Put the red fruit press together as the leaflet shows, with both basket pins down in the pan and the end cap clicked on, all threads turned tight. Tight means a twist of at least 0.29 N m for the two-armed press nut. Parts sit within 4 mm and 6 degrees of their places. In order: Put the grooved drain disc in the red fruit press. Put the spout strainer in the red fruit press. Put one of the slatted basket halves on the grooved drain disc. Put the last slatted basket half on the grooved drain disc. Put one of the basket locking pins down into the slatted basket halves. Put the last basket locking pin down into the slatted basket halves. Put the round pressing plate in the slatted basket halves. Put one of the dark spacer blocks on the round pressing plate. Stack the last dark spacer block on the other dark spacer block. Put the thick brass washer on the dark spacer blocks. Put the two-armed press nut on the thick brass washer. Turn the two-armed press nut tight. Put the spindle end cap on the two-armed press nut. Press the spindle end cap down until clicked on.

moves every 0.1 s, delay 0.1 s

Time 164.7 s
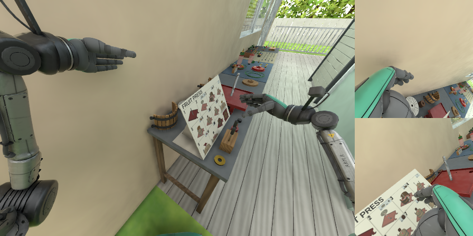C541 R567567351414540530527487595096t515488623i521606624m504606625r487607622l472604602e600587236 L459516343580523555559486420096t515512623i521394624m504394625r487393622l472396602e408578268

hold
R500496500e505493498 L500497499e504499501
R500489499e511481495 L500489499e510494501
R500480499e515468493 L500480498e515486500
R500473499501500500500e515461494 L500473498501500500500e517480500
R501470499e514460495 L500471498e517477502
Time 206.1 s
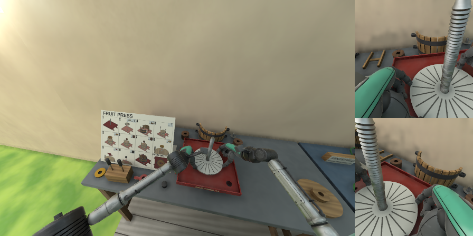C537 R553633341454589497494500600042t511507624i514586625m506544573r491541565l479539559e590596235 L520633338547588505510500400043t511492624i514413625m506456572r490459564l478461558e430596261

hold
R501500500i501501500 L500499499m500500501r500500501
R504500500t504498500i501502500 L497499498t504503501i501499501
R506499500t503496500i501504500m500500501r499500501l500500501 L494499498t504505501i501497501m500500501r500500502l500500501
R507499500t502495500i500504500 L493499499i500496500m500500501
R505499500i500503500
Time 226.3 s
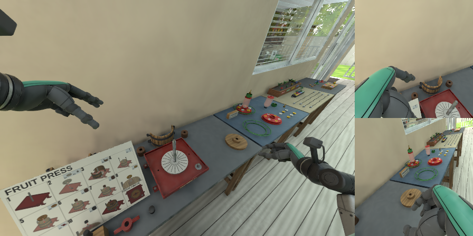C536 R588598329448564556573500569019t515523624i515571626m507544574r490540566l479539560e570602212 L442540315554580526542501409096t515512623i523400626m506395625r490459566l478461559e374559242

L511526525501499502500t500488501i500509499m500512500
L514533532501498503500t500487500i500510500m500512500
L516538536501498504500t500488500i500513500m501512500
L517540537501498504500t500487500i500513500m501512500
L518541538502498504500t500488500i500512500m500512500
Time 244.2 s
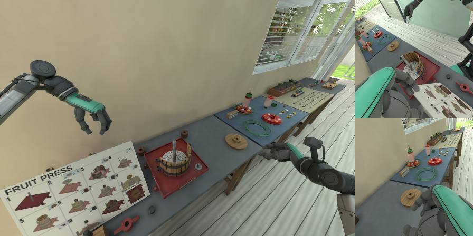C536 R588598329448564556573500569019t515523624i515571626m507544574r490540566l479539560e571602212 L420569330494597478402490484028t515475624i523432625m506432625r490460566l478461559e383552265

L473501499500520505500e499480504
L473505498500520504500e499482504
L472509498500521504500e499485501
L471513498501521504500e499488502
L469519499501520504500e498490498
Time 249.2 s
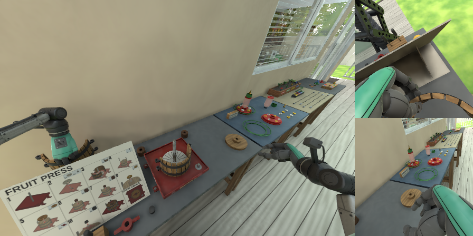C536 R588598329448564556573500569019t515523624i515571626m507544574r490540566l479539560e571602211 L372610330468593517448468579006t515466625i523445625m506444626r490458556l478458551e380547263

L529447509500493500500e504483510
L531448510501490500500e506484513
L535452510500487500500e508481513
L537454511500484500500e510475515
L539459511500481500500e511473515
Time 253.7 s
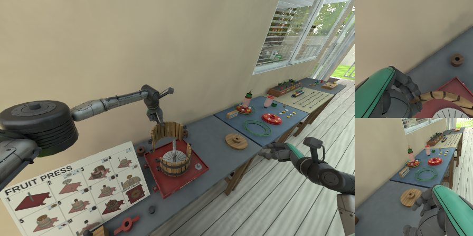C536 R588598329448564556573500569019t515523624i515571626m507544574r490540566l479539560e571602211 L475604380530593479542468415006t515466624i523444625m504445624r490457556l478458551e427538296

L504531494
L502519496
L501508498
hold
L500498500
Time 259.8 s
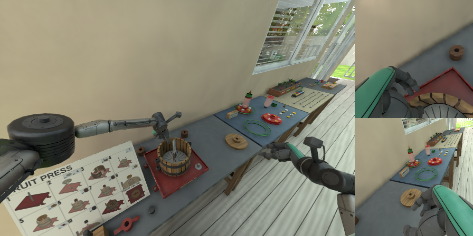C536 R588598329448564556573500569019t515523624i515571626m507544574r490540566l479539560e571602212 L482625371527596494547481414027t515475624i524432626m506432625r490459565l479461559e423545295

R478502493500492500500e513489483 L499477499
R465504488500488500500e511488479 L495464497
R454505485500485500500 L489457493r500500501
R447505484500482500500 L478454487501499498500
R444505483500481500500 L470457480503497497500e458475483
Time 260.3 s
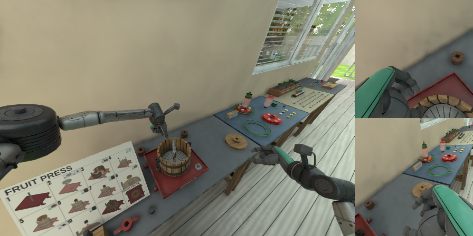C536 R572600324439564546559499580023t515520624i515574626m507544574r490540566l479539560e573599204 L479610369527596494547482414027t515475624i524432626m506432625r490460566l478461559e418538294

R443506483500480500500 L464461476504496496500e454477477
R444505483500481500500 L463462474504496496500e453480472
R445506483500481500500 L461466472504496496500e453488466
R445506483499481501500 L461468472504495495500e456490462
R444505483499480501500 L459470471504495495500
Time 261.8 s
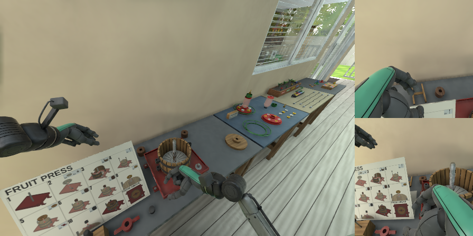C536 R486609296429564473464500593023t515520624i515574626m507544574r490540566l479539560e573603216 L416579326545583533567493426027t515475624i524432626m506432625r490460566l478461559e368536220

R442506485500482500500 L453502466506494495500
R442505485500481500500e478507541 L453505465507494496500
R441505485500481500500e482503549 L453506466507494496500
R442505485500482500500e485498556 L454508466506494496500
R442505485500482501500e483492560 L454510467506495497500
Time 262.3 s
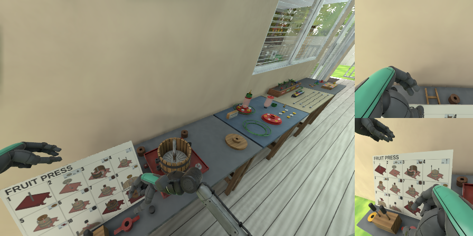C536 R457612286442564450435500576023t515520624i515574626m507544574r490540566l479539560e562607235 L392580309547575547574496432027t515475624i524432626m506432625r490460566l478461559e379543187

R442506485500482500500e477487561 L454512467506495497500e527498467
R442507485500482500500e466484552 L454513467505495497500e524498474
R447511486500484500500e458486534 L457514468505495497500e521503480
R454514486500487500500e458489519 L461514472505496498500e516505486
R470519489500492500500e474493511 L470512478504497499500e511505491
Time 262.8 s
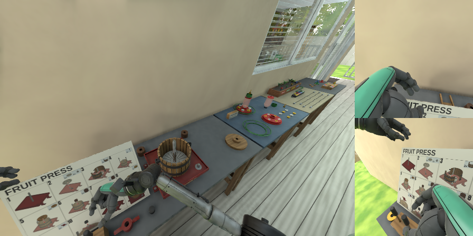C536 R430616277460564435415501553023t515520624i515574626m507544574r490540566l479539560e548601261 L369586293546567558579498439027t515475624i524432626m506432625r490460566l478461559e392543170

R486519493e491495508 L480507484502498499500e507506495
R497514499e501498505 L491503492e504505497
R501505501 L498500498e501503500
hold
hold
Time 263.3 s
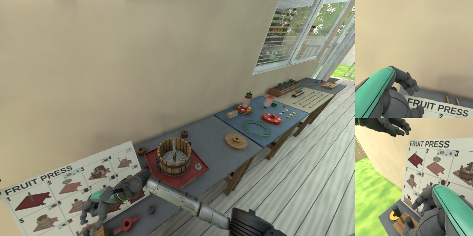C536 R424623275463564433412500548023t515520624i515574626m507544574r490540566l479539560e541599264 L362589288546564561581499441027t515475624i524432626m506432625r490460566l478461559e395545168

hold
hold
R498506497t500503500i500496499
R497512495500500501500t500505500i500494499
R496516494i500495500
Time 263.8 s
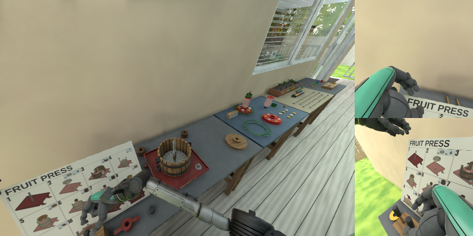C536 R423624274463564433413500549021t515522624i515571625m507544574r490540566l479539560e542599264 L362589288546565561581499441027t515475624i524432626m506432625r490460566l478461559e395545168

R497514496t500504500i500497500
R499509497t500504500i500496500
Ri500496500
R500500500t500504500i500496500
Rt500504500i500496500
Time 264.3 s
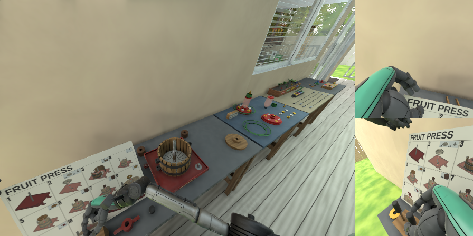C536 R422629272462564433413500549011t516528624i515565625m507544574r490540566l479539560e541600262 L362589288546565561581499441027t515475624i524432626m506432625r490460566l478461559e395545168

Rt499504500i500496500
Rt499504500i500496500
Rt500504500i501496500
Rt500502500i500497500
Rt500503499i500496499
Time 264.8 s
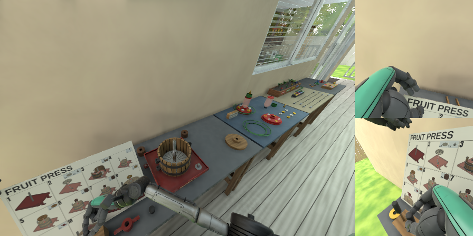C536 R422629273462564433413500549004t515533625i516561626m507544574r490540566l479539560e541600262 L362589288546565561581499441027t515475624i524432626m506432625r490460566l478461559e395545168

Rt501507497i501492497m500500498r500500497l500500498
Rt501511496i502489496m500500497l501500497
Rm500500497r500500497
Rt501511497m500500497r500500497l501501497
R500494500m500500497r500500497
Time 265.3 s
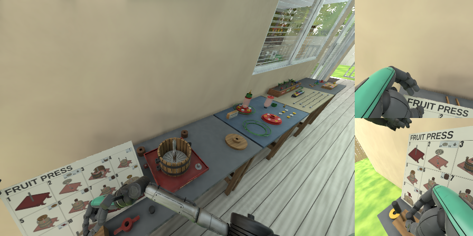C536 R422629273462564433413500549003t515533624i516559625m507544571r490540563l479539557e541600262 L362589288546565561581499441027t515475624i524432626m506432625r490460566l478461559e395545168

R500484500m500500497r500500497l500500498
R500472500m500500497r500501497l500500498
R500462500
R503458503500501500500m500500497r500501497l500501498
R507458509500504500500
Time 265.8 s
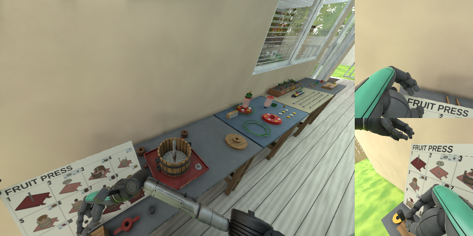C536 R422617272462564433413500549003t515533624i516559625m507544567r490541559l479540553e541599264 L362589288546565561581499441027t515475624i524432626m506432625r490460566l478461559e395545168

R514466517500509500500m500500497r500501498l500501498
R521475526500514500500
R527483532500518500500
R528485534500519500500m500501499r500502499l500501500
R528486534500519500500
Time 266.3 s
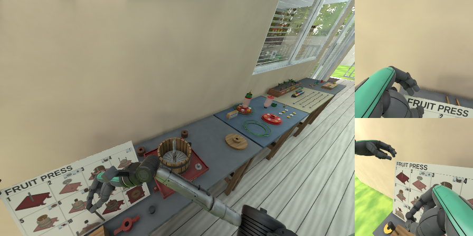C536 R431603284449564443425500567003t515533624i516559625m507544563r490542556l478541551e549599266 L362589288546564561581499441027t515475624i524432626m506432625r490460566l478461559e395545168

R527486534500519500500e526497504
R527486534500519500500e526495506
R527485534500519500500 L500500500
R528485533500519500500
R527485532500519500500
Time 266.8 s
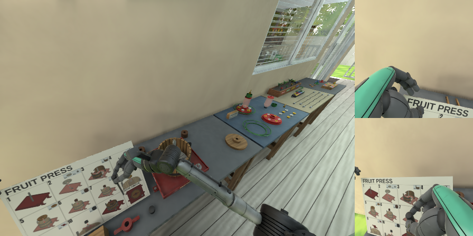C536 R445596302433564463452500588003t515533624i516559625m507545563r490543556l478542551e560598265 L362589288546565561581499441027t515475624i524432626m506432625r490460566l478461559e395545168

R527486533500519500500
R526486533500519500500
R526486534500519500500
R526485533500520500500
R526486533500520500500
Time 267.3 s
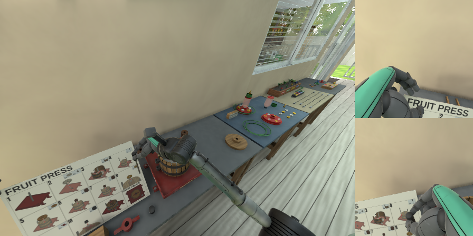C536 R458588320424564487483500599003t515533624i516559625m507545563r490543556l478542551e564599263 L362589288546565561581499441027t515475624i524432626m506432625r490460566l478461559e395545168

R526486533500519500500
R525488532500518500500
R523493529500517500500
R517502522500513499500
R509512511500507499500
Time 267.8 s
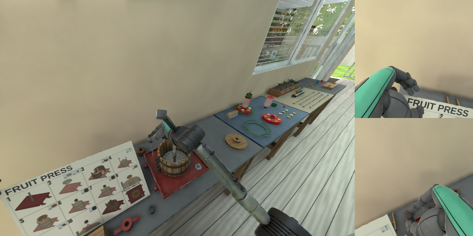C536 R470583337424564511515500599003t515533624i516559625m507545563r490543556l478542551e562599263 L362589288546565561581499441027t515475624i524432626m506432625r490460566l478461559e395545168

R502514503
R500510500
hold
hold
hold
R501501496
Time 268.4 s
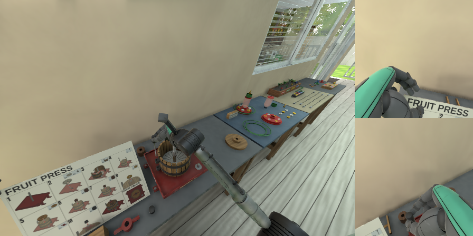C536 R472588339425564514519500598003t515533624i516559625m507545563r490543556l478542551e562600261 L362589288546565561581499441027t515475624i524432626m506432625r490460566l478461559e395545168

R502503493
R502504491t502510497e507502494
R502504492
R501502495
R501501498
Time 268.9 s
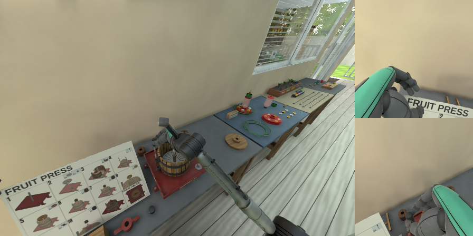C536 R472589336425564514519500598003t515533624i516559625m507545563r490543556l478542551e564601259 L362589288546565561581499441027t515475624i524432626m506432625r490460566l478461559e395545168

hold
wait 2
R501500501
R501500502
R501500502
hold
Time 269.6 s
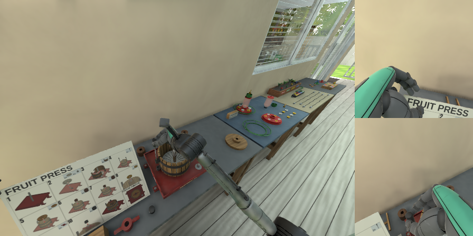C536 R473589336425564514518500598003t515533624i516559625m507545563r490543556l478542551e564601259 L362589288546565561581499441027t515475624i524432626m506432625r490460566l478461559e395545168

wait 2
R500500501
R500502502
R499503503
R499504503
R499503503
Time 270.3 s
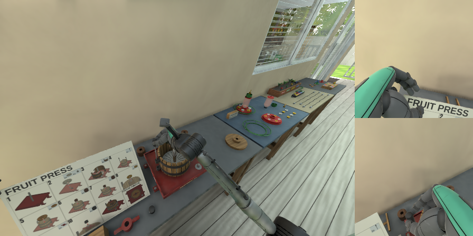C536 R473590337425564514519500598003t515533624i516559625m507545563r490543556l478542551e564601259 L362589288546565561581499441027t515475624i524432626m506432625r490460566l478461559e395545168

R500504503
R500504501
R500505500
R500505499
R500505500
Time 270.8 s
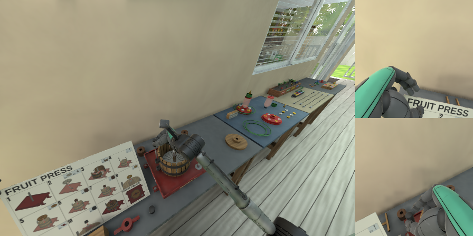C536 R472592338425564514518500598003t515533624i516559625m507545563r490543556l478542551e564601259 L362589288546565561581499441027t515475624i524432626m506432625r490460566l478461559e395545168

R500504500
R500504500
R501504500
hold
hold
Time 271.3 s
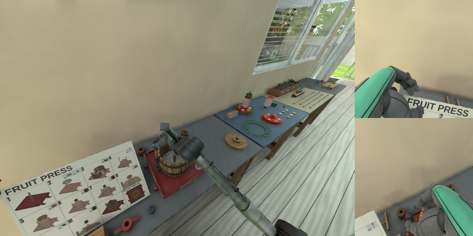C536 R472595338425564514518500598003t515533624i516559625m507545563r490543556l478542551e565601257 L362589288546565561581499441027t515475624i524432626m506432625r490460566l478461559e395545168

hold
R499505500
R498511500500500499500
R498516499
R499517499500500499500
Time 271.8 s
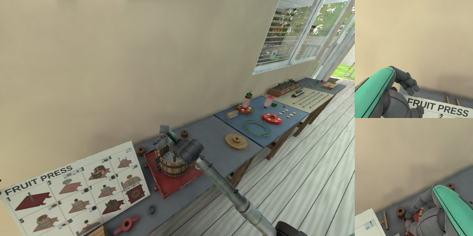C536 R472598338425565514518500598003t515533624i516559625m507545563r490543556l478542551e565602257 L362589288546565561581499441027t515475624i524432626m506432625r490460566l478461559e395545168

R500517500
R500516500
R500510500
hold
R500500500
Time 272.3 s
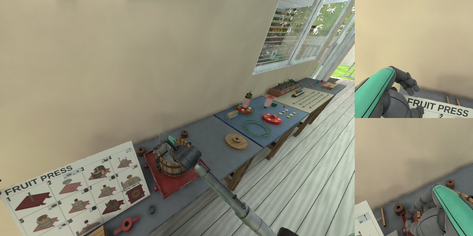C536 R472605338425565514518500598003t515533624i516559625m507545563r490543556l478542551e565603254 L362589288546565561581499441027t515475624i524432626m506432625r490460566l478461559e395545168

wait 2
R500501500
R500503500
R500505500e503499500
R500505500
R501505500
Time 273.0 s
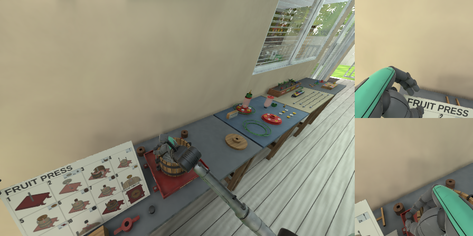C536 R472606337425565514518500598003t515533624i516559625m507545563r490543556l478542551e565603253 L362589288546565561581499441027t515475624i524432626m506432625r490460566l478461559e395545168

R500505500
R500506500
R500506500
R500506500
R500505500
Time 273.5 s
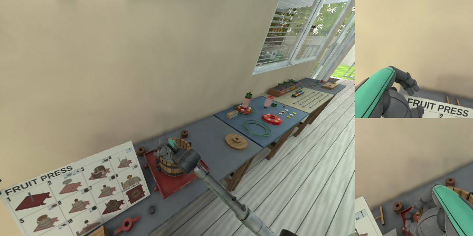C536 R472609338425565514519500598003t515533624i516559625m507545563r490543556l478542551e566603253 L362589288546565561581499441027t515475624i524432626m506432625r490460566l478461559e395545168

R500505500
R501506500
R501506500
R500505500
R500505500
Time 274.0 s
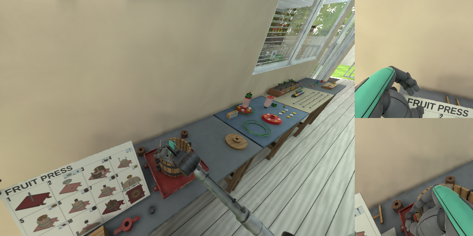C536 R472612338426565514519500598003t515533624i516559625m507545563r490543556l478542551e566603252 L362589288546565561581499441027t515475624i524432626m506432625r490460566l478461559e395545168

R500506500
R500506500
R500505500
R500505500
R500506500
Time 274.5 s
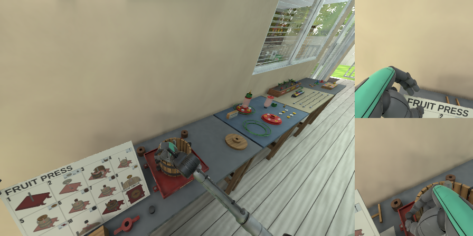C536 R472615338425565514519500598003t515533624i516559625m507545563r490543556l478542551e566603251 L362589288546565561581499441027t515475624i524432626m506432625r490460566l478461559e395545168

R500505500
R500504500
R500503500
hold
hold
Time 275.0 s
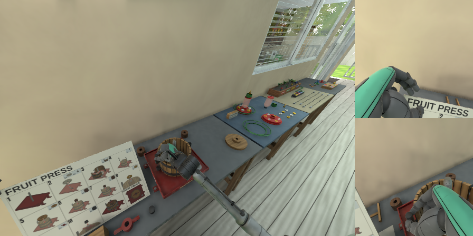C536 R472617338425565514519500598003t515533624i516559625m507545563r490543556l478542551e566604250 L362589288546565561581499441027t515475624i524432626m506432625r490460566l478461559e395545168

hold
Rt501505499i501495499
Rt501500500i500499500
Rt500499500i500501500
Rt500498500i500501500
Rt500498500i500502500
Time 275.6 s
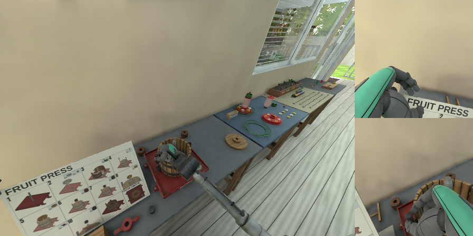C536 R472618338425565514519500598006t516532624i516560625m507545563r490543556l478542551e566604250 L362589288546565561581499441027t515475624i524432626m506432625r490460566l478461559e395545168

Rt500498500i500503500
Rt500494500i499507500m500499504r500498504l501498502
Ri499507500l500499503
Rm499499508r500498507l501498505
Rm499500505l500499504
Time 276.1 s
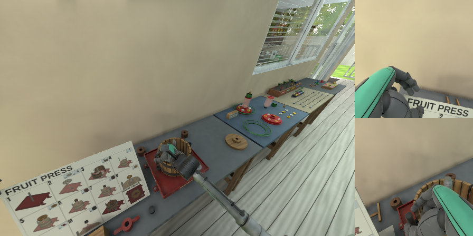C536 R472618338425565514519500598015t515526624i515568626m507544566r490541559l478541554e566604250 L362589288546565561581499441027t515475624i524432626m506432625r490460566l478461559e395545168

Rm500501504l500500502
Rm500500502r500500502l500500502
Rm500500502r500500502
Rm500500502r500500502
Rm500500502l500500501
hold
Rm500500501
R501498500t500497500i500503500l501499501
R504490499t500496500i500504500
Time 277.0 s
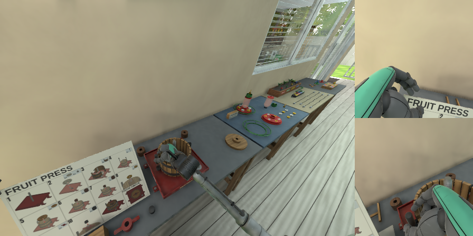C536 R472618338425565514519500598016t515525624i515569626m506544574r490540566l478540559e566604250 L362589288546565561581499441027t515475624i524432626m506432625r490460566l478461559e395545168

R508480498t500496500
R514468497e513495506
R516461495500499500500e516494509
R505467484500494500500e514494508
R488479473500489500500
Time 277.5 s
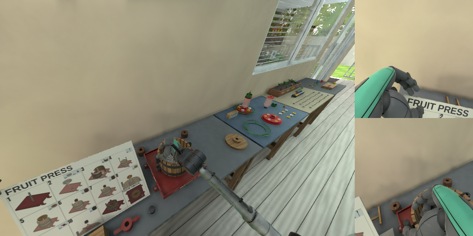C536 R477606336425565514518500598023t515521624i515573626m506544574r490540566l479539560e570602252 L362589288546565561581499441027t515475624i524432626m506432625r490460566l478461559e395545168

R473494465500485500500
R464504463500483500500
R461509463500482500500
R461509463500482500500
R462509463500482501500
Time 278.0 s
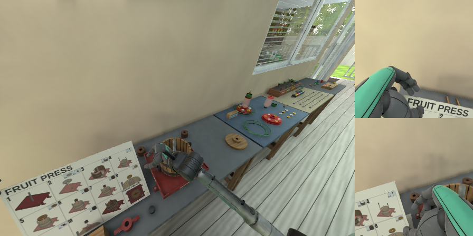C536 R464603319424565496494499600023t515520624i515573626m506544574r490540566l479539560e570602253 L362589288546565561581499441027t515475624i524432626m506432625r490460566l478461559e395545168

R462509462499482501500
R462510463499482500500e487499511
R461509463500483500500e484498512
R461509463500483500500
R460509463500483501500
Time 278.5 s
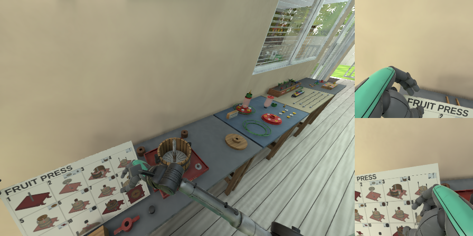C536 R445608299429565473464500593023t515520624i515573626m506544574r490540566l479539560e563602257 L362589288546565561581499441027t515475624i524432626m506432625r490460566l478461559e395545168

R461509463499482501500
R461509463499482500500
R461509463500483500500
R461510463500483500500
R465514466500485500500
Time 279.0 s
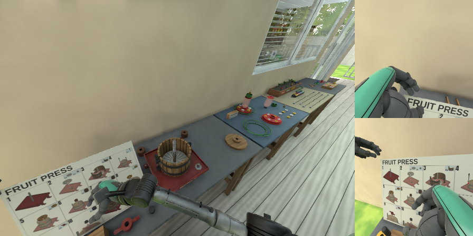C536 R425612279441565452437500578023t515520624i515573626m506544574r490540566l479539560e550600263 L362589288546565561581499441027t515475624i524432626m506432625r490460566l478461559e395545168

R471518473500488500500
R481521482e485495506
R491519491500498501500e495495509
R498512498e500497507
hold
